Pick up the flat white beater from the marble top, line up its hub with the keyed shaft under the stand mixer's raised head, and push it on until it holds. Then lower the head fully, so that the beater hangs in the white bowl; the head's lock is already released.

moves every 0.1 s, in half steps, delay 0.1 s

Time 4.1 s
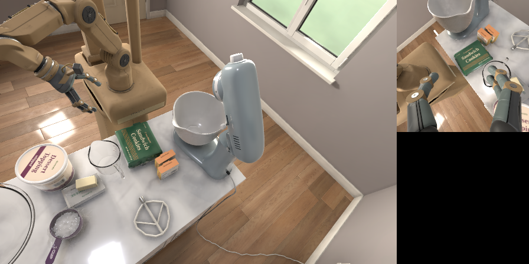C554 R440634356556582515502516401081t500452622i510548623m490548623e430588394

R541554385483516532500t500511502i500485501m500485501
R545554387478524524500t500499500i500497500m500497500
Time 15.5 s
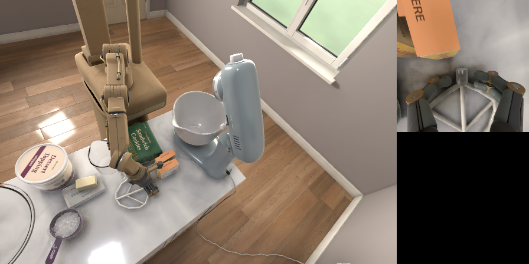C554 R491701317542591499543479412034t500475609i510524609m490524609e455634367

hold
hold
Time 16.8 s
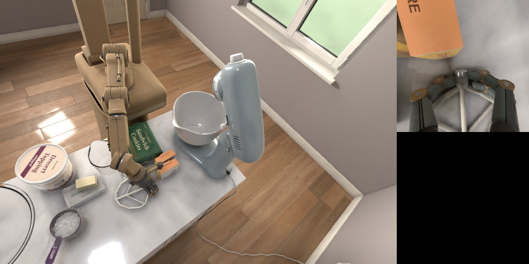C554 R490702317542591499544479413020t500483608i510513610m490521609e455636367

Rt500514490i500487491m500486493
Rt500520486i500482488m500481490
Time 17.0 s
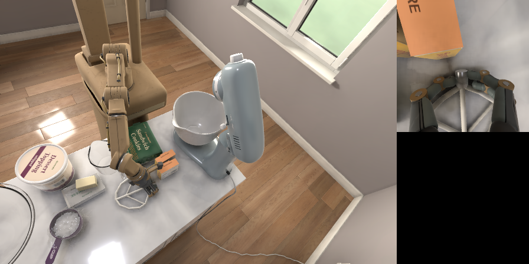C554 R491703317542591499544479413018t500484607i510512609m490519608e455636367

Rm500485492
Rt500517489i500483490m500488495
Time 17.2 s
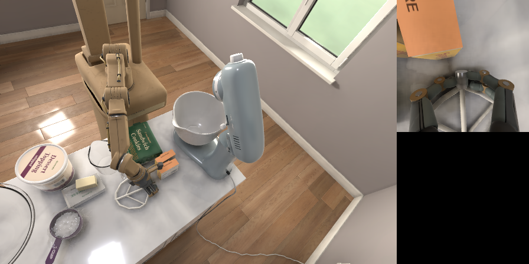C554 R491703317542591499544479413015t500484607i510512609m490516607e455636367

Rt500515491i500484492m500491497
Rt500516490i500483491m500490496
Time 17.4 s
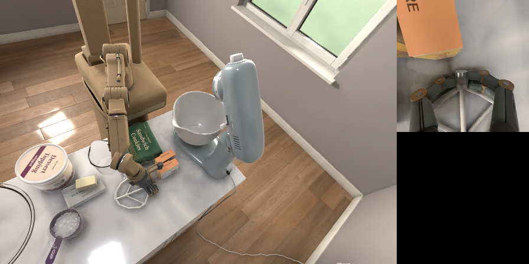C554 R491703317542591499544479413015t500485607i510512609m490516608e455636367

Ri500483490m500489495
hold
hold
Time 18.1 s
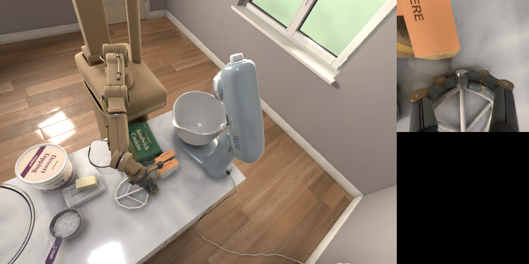C554 R491699317542591499544479413014t500485607i510512609m490514608e454632367

R498458500m500493497
R500464500t500516489i500482489m500492496
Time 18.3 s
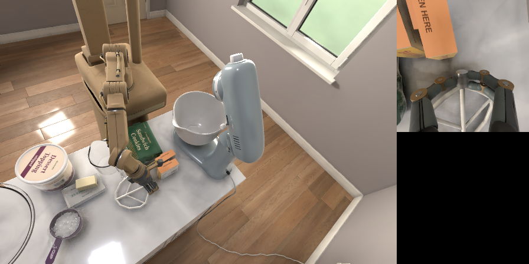C554 R490694317542591499544479413014t500485607i510512609m490514608e454629368

R500474500t500518487i500481487m500490494
R498484500t500519485i500479486m500488493
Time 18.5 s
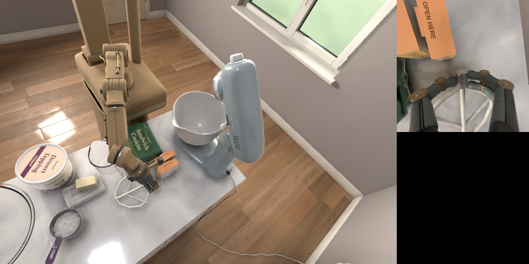C554 R491691317542591499544479413014t500485607i510513609m490514609e454627368

R498492500
Rt500521484i500477485m500486492
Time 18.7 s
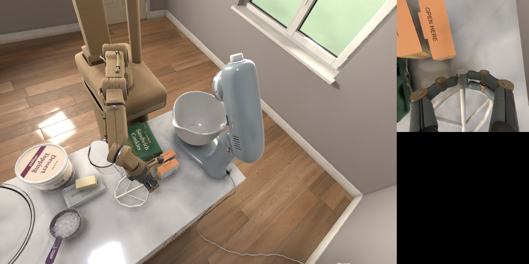C554 R491690317542591500544479413014t500485607i510513609m490514609e454626368

hold
hold
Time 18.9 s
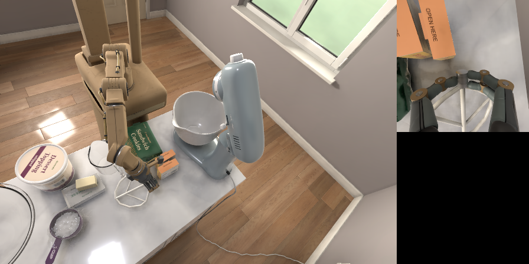C554 R491690317542591500544479413014t500486608i510513610m490514609e454626368

R504478498500502500500
R508454497500506498500
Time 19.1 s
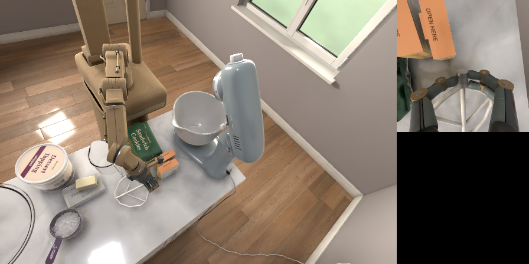C554 R491688317542591499543479412014t500486608i510513610m490514609e454626368

R510424503500510496500
R513398511500514496500
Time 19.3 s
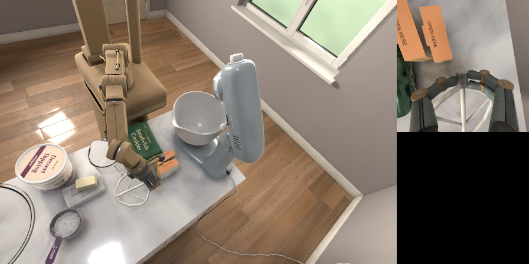C554 R492680317544590498540478411014t500486608i510513610m490514609e454620370

R514386519499516494500
R510384525501518492500
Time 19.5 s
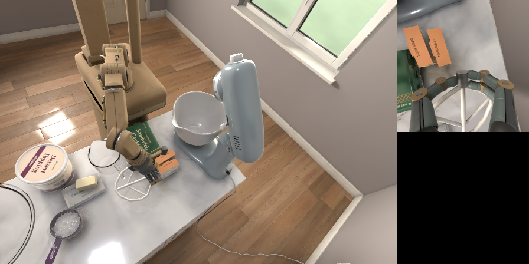C554 R494668319545589494533477409013t500486608i510513610m490514609e454611374

R509386531501522492500
R510388537501524490500
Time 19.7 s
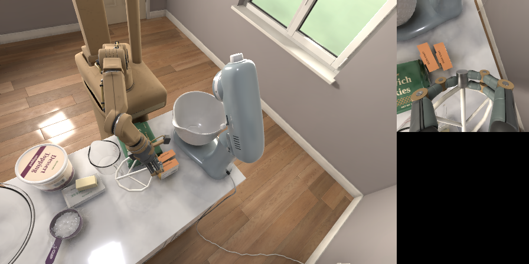C554 R495655322548587490524476406013t500486608i510513610m490514609e453602379

R512390543501530488500i500476483
R517396547501534486500
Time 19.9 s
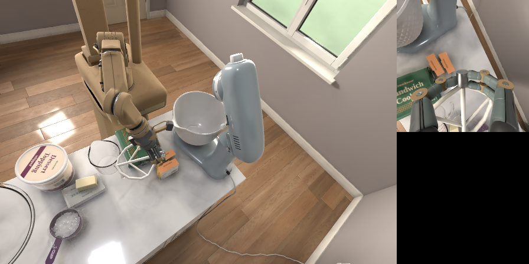C554 R497642327550585484512475404013t500486608i510513610m490514609e452594387

R519414548503536486500
R521434548503538486500
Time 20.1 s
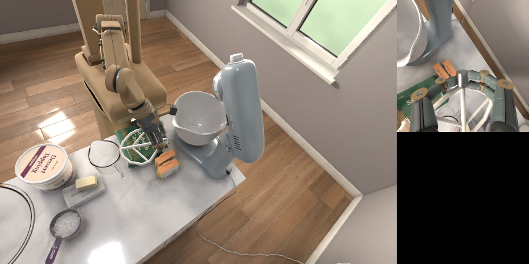C554 R499632333553582477497475403013t500486608i510513610m490514609e451587395

R523452546500540484500
R524466544500540484500
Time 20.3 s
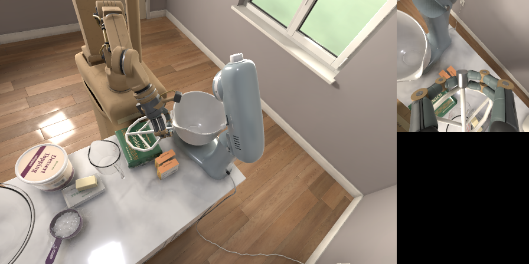C554 R502627338553578468481475405013t500486608i510513610m490514609e450583404

R526478544501538486500
R529484547503538486500
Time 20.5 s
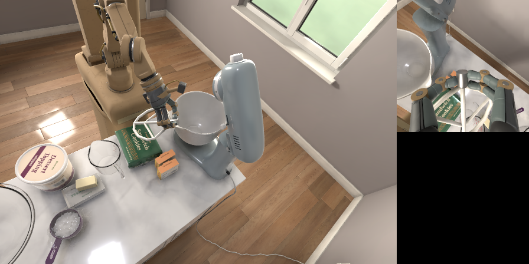C554 R505624343552575460465476409013t500486608i510513610m490514609e448581411

R533486553503540486500
R538490559501540486500
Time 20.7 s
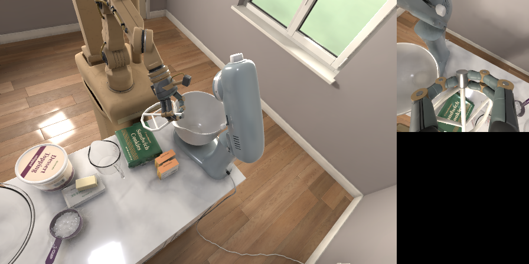C554 R509622349550572452450479416013t500486608i510513610m490514609e447580416

R543492566502538484500
R547496572502536484500
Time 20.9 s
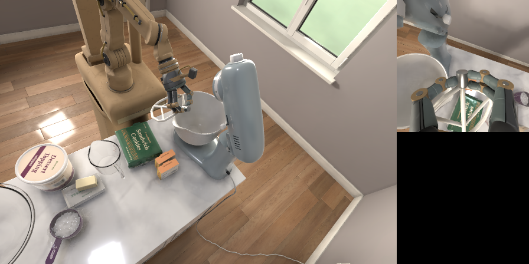C554 R514621356547569445438482424013t500486608i510513610m490514609e445579420

R547500570501534486500
R544502564501530488500
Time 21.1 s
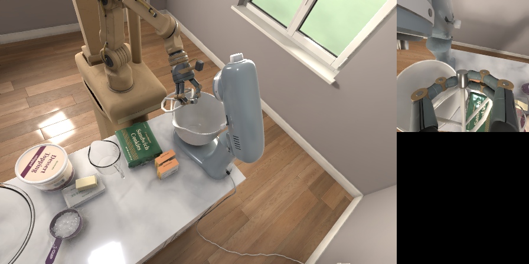C554 R520621364543566439427485433013t500486608i510513610m490514609e447580421

R537504553503522490500
R530504539501516492500
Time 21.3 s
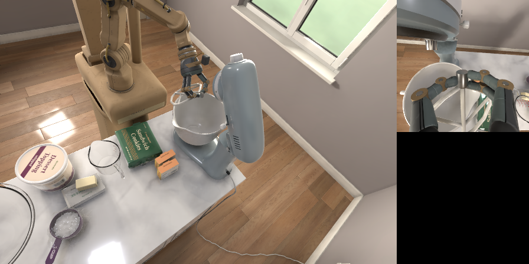C554 R524621371540565435421489439013t500486608i510513610m490514609e450580421

R518504524502512496500
R509504513
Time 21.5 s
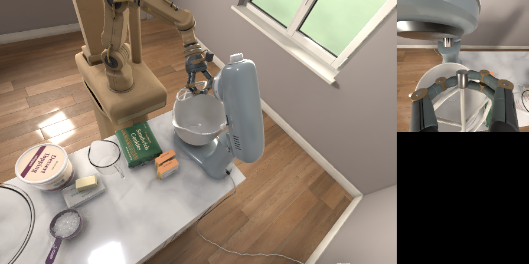C554 R527622374538564433418490443013t500486608i510513610m490514609e453580421

R502502504502502500500
R500500500
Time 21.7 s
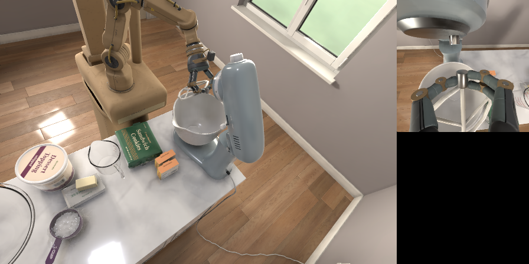C554 R527622375538564433418490444013t500486608i510513610m490514609e453581421

R500500498502500500500
hold
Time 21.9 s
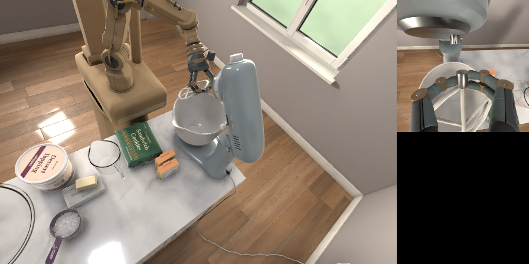C554 R527622375538564433418491444013t500486608i510513610m490514609e453581421

hold
hold
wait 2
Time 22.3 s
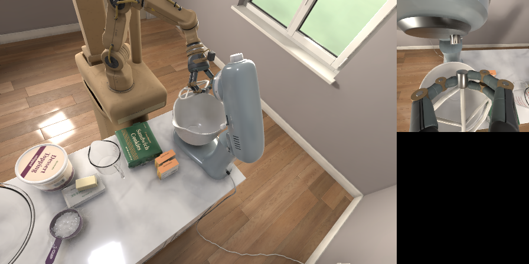C554 R527622375538564433418491444013t500486608i510513610m490514609e453581421

R498498496
hold
R500500496
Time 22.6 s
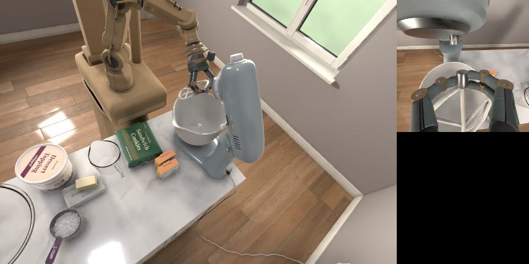C554 R527622375538564433418491444013t500486608i510513610m490514609e453581421

hold
hold
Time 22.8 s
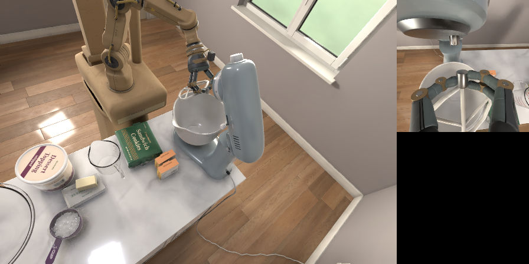C554 R528622375538564433418491444013t500486608i510513610m490514609e453581421

R500498498
R502496496
R504494496500500502500
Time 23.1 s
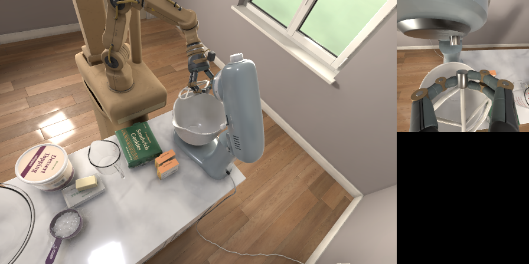C554 R528622375538564433418491444013t500486608i510513610m490514609e454581421

R506492495
R506492495500500502500
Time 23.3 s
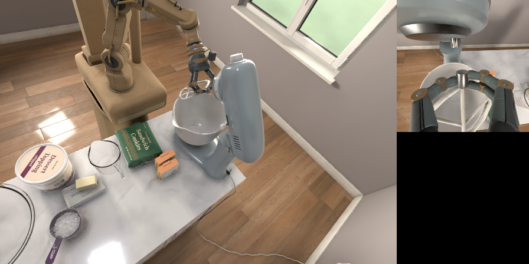C554 R528621374538564433418490444013t500486608i510513610m490514609e455581421

R505494493500500502500
R505494493500500502500t500521484i500476482m500487492
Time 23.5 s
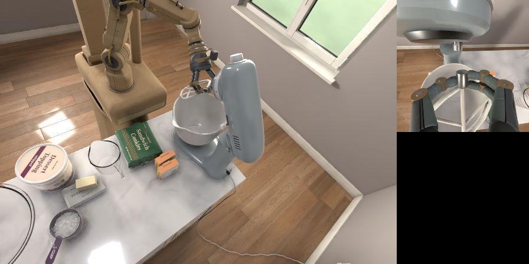C554 R529620374537565433418490444013t500486608i510513610m490514609e456581421

R506492495500500502500
R504492496500500502500
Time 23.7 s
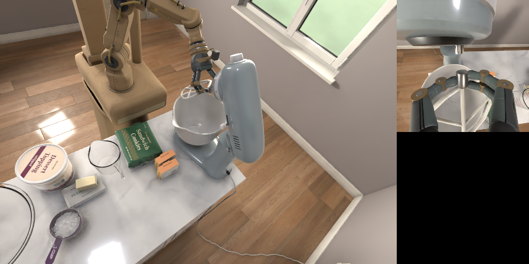C554 R530620374536565433418489444013t500486608i510513610m490514609e457582420

R503492494500500502500
R505494493
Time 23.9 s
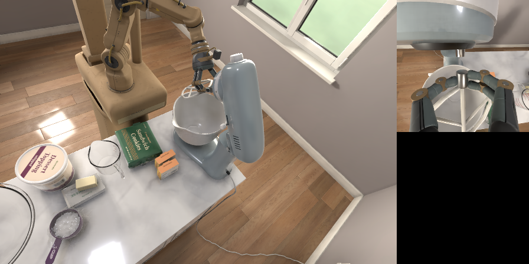C554 R530619373536565433418488444013t500486608i510513610m490514609e458582420

R505494493
R503492492
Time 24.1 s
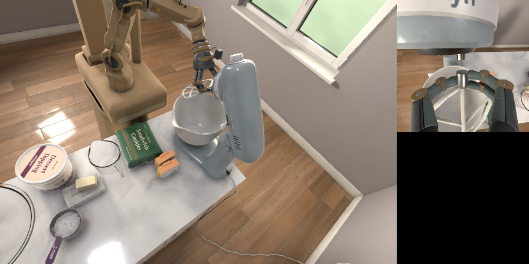C554 R531618373536565433418488444013t500486608i510513610m490514609e459582420

R503492492500500502500
R503494494
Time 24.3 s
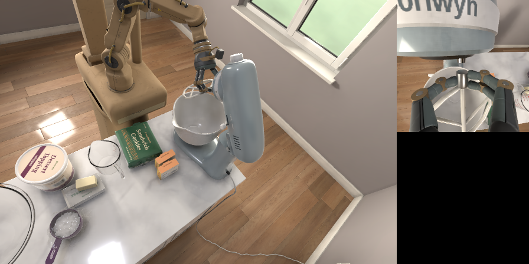C554 R532617372536565433418488444013t500486608i510513610m490514609e459582420

R501496494
R501494492
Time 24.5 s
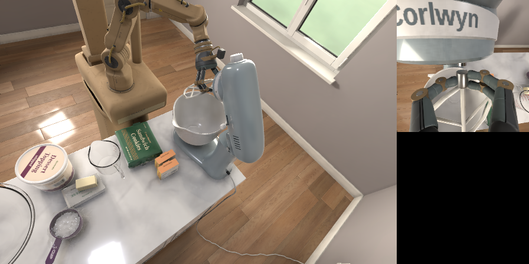C554 R532617372535565433418487444013t500486608i510513610m490514609e460583419

R501494492
R503494494
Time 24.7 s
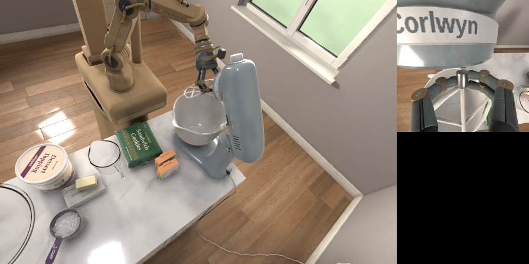C554 R533616371535565433418487444013t500486608i510513610m490514609e460583419

R503494494
R503494492
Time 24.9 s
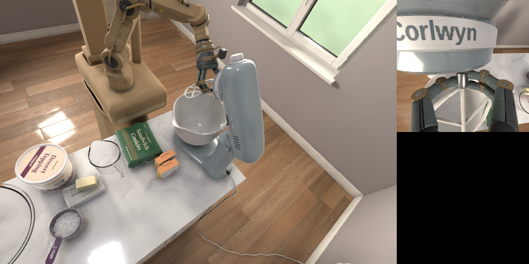C554 R533616371535566433418487445013t500486608i510513610m490513609e461583419

R503494492
R505492491
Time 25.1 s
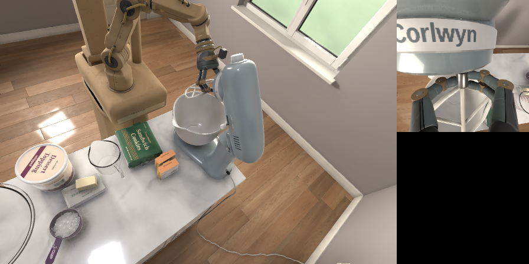C554 R533615370535566433418487445013t500486608i510513610m490513609e461583419

R500500496
hold
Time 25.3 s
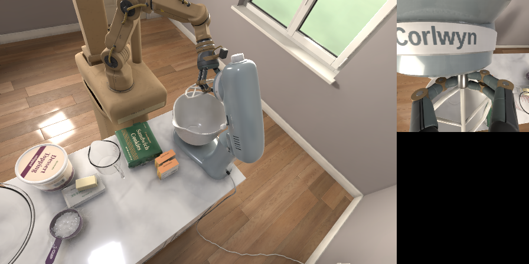C554 R533615370535565433418487445013t500486608i510513610m490513609e461583419

hold
hold
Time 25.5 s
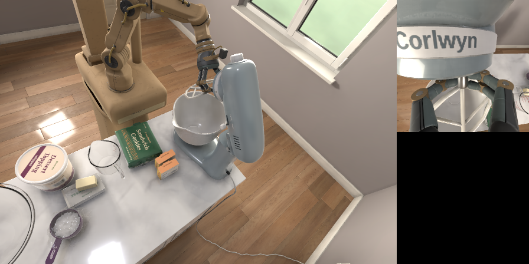C554 R533615370535565433418487445013t500486608i510513610m490513609e461583419

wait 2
R498502498500500500500
R496502500
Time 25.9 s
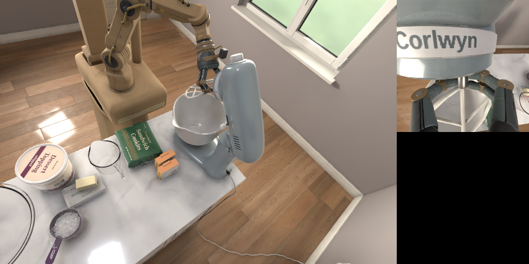C554 R533615370535565433418487445013t500486608i510513610m490513609e461583419

hold
hold
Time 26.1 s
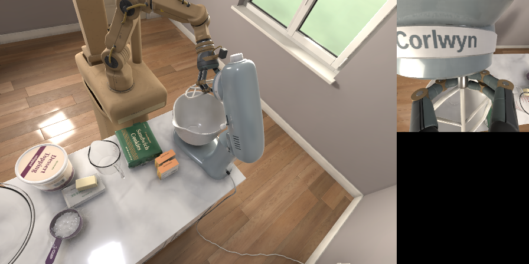C554 R533615370535565433418487445013t500486608i510513610m490513609e461583419

R498500498t500512493i500486492m500493497
R500500496t500499500i500499500m500499500
Ri500501500m500501500
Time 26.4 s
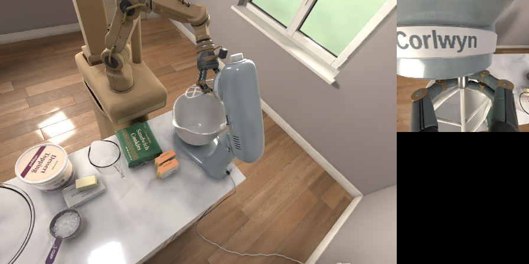C554 R533615370535565433418487445013t500486608i510513610m490513610e461583419

R500500496t500498500i500502500m500502500
R498498498t500498500i500502500m500502500
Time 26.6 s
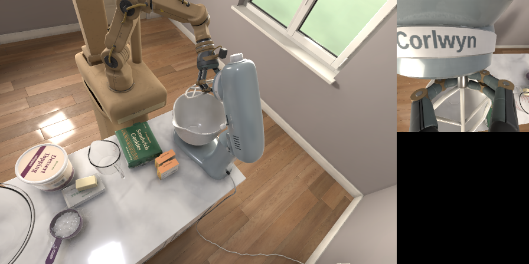C554 R533615370535565433418487445016t500484608i510514610m490514610e461583419

R496496502t500498500i500503500m500503500
R493490509500500498500t500492499i500508499m500509499
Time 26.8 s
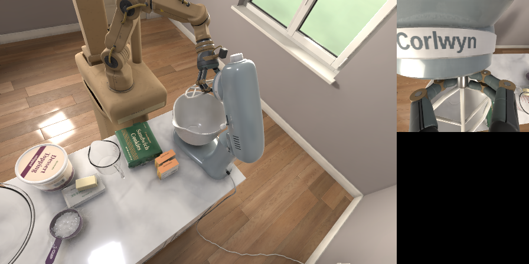C554 R533615371535565433418487445018t500483608i510515610m490516610e461583419

R489486513t500488500i500513499m500513499
R488480517498498496500t500485502i500517502m500517503
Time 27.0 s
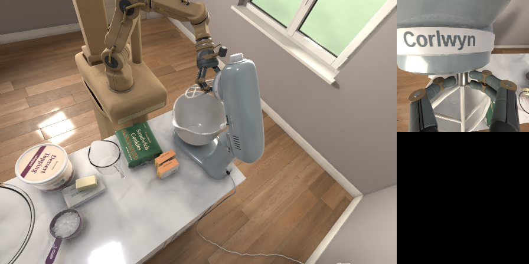C554 R532614372536565433418488445026t500479608i510519610m490520609e459582420

R488474519498498496500t500485508i500518509m500517510
R488468519497498494500t500484513i500515512m500519513
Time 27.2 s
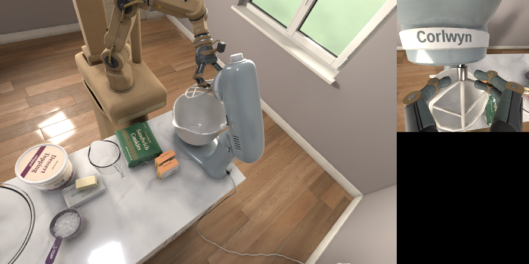C554 R531611375537563432418488444045t500470609i510529611m490530611e457582421

R492466517497498492500t500483512i500514510m500518510
R495464513495498492500t500481507i500517506m500514505
